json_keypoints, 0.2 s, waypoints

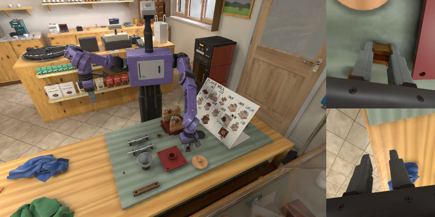R 480 -360 325, 0 0 -100, 97 24 0, 30. L 674 138 32, 0 0 -100, 2 -100 0, 27. Base. Camera 1300 -119 816, -79 14 -59, 18 98 -1
{"right": {"points": [480.7, -359.9, 444.8, 456.3, -365.8, 324.9, 504.5, -353.8, 324.8]}, "left": {"points": [674.4, 137.8, 152.4, 674.7, 114.4, 32.5, 673.7, 160.9, 32.4]}, "base": [0.0, 0.0, 0.000]}

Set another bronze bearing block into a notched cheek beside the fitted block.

{"right": {"points": [480.6, -360.2, 444.8, 456.3, -366.0, 324.8, 504.5, -354.0, 324.8]}, "left": {"points": [673.4, 135.8, 182.3, 673.3, 126.7, 62.2, 671.3, 147.0, 62.4]}}
